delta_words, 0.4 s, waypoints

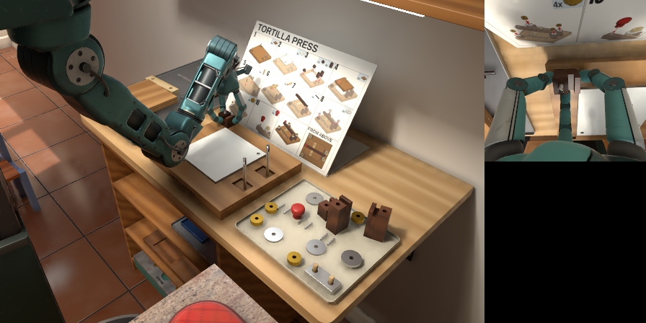R -60 665 1076, 2 100 2, 14 2 -99, 34, tips 0 -28 153, 28 16 154, -13 8 150. Base. Camera 723, -1 61 79, 100 1 0

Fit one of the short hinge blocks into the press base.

R right 2 down 3 tipright 2 close 15t501516494i480487491m506503498 B500500500
